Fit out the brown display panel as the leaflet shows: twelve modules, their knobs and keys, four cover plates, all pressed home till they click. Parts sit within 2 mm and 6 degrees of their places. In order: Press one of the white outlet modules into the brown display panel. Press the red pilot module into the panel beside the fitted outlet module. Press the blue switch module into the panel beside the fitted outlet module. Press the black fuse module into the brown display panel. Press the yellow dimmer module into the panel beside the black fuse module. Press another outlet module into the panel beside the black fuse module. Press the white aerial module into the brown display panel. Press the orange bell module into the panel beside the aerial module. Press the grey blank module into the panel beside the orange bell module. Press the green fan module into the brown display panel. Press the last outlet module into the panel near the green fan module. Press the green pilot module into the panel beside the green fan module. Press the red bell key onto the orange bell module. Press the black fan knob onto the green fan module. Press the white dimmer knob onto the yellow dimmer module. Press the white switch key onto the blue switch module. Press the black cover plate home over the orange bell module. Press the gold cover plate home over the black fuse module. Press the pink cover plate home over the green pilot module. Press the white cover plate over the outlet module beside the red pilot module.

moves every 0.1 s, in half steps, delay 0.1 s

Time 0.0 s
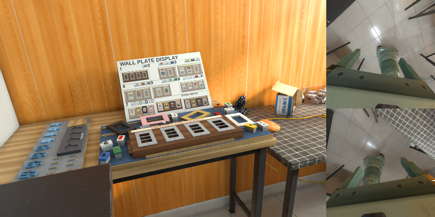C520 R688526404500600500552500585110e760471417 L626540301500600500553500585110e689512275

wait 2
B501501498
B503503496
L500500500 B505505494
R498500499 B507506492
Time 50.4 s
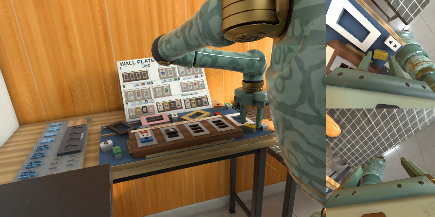C520 R670576457500600500599500488110e717515402 L568590438499600500565500424048e498518433

hold
hold
L501500498500500500479
hold
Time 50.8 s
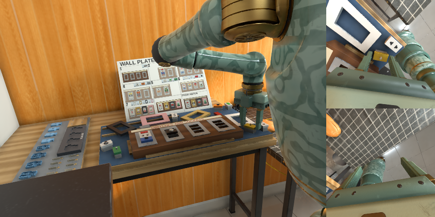C520 R670576457500600500599500488110e717515402 L568591438499600500565500424048e498519433

hold
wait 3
L498494499
L494472499501498498500
L483446501501492498500
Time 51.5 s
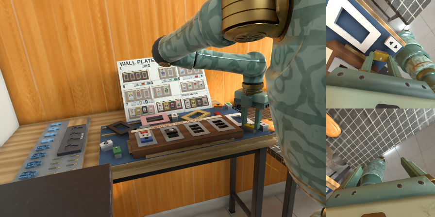C520 R670576457500600500599500488110e717515402 L568591438499600500565500424038e498518433

L443438501500476500500
L405442499500458500500
L380452498500448500500
L371464498499444502500
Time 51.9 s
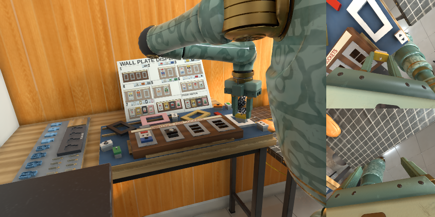C520 R670576457500600500599500488110e717515402 L557579438501600501577500436038e486510427

L369474497499444502500
L368480498499442502500
L368486498499442502500
L366492499499442502500
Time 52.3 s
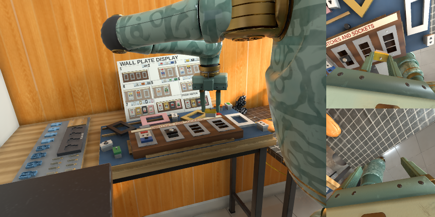C520 R670576457500600500599500488110e717515402 L529573438501600501596499473038e467502403

L367500497499442502500
L377510499501448503500
L417528499501464503500
L457540498499482502500
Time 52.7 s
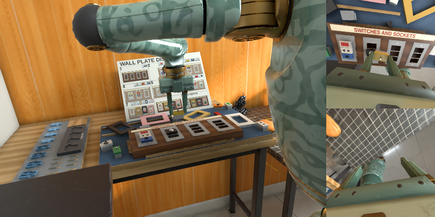C520 R670576457500600500599500488110e717515402 L501573437501600501599499515038e460497381

L484534500500494500500
L496524500
L501514498
L503510499
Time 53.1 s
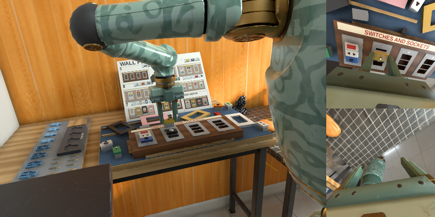C520 R670576457500600500599500488110e717515402 L495580437500600500597500523038e460497380

L501506498
L500504500
hold
hold
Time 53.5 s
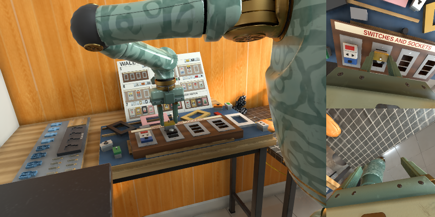C520 R670576457500600500599500488110e717515402 L495582437500600501597500523038e460498380

hold
L501500498
L502504497
L500510496
L501512498
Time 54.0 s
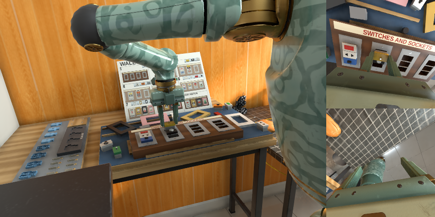C520 R670576457500600500599500488110e717515402 L496582437500600501597500523038e460498381

L500512500
L500512500
hold
L499506497
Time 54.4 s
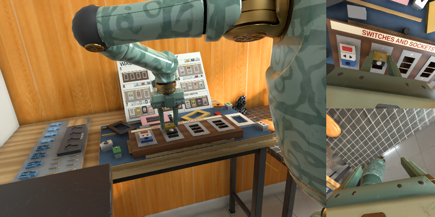C520 R670576457500600500599500488110e717515402 L496584437500600501597500523038e461498382

hold
hold
L499514497
L499522497
L499526497
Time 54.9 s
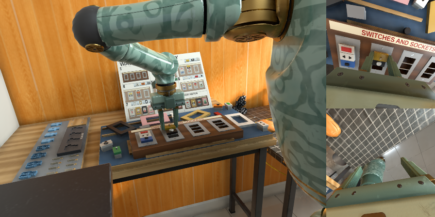C520 R670576457500600500599500488110e717515402 L495586437500600501597500523038e461498382

L499528497
L499528497
hold
L499512497
L499504497
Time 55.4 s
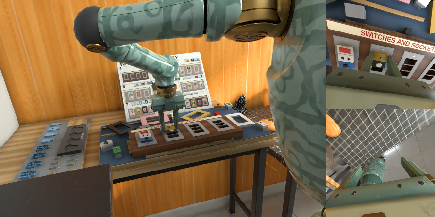C520 R671576457500600500599500488110e717515402 L495587437500600501597500523038e461499383

L499502497
hold
hold
hold
L499502497500500500510
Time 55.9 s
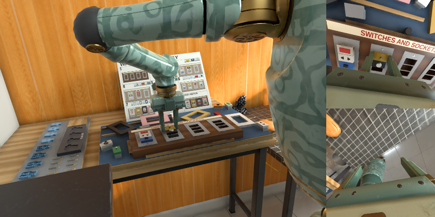C520 R670576457500600500599500488110e717515402 L495587437500600501597500523038e461499383

hold
L499500497
L500498500
hold
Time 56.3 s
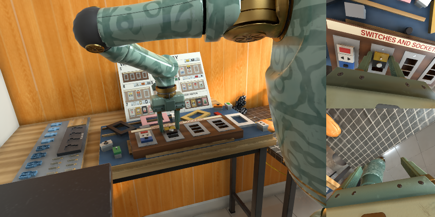C520 R670576457500600500599500488110e717515402 L495587437500600501597500523048e461499382

hold
L500494500
L500474500
L501456503500496500500
L505460524500476500500
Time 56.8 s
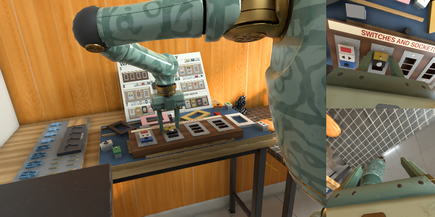C520 R670576457500600500599500488110e717515402 L495585437500600501597500523048e461498382

L508474545500456500500
L508486556498446499500
L508492561500442500500
L509496559500444500500
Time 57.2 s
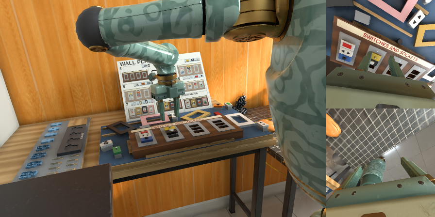C520 R670576457500600500599500488110e717515402 L497578445500600501587499549048e462499386

L509498559500444500500e517508554
L509500559500442500500e518500552
L509502559502442501500e520502552
L509506559502444501500
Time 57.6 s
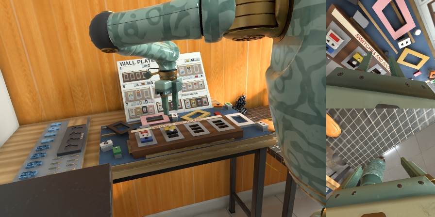C520 R670576457500600500599500488110e717515402 L499578458500600500558500581048e465501398

L510508557500444500500
L508514556500444500500
L508518553502448501500
L506524541502462501500
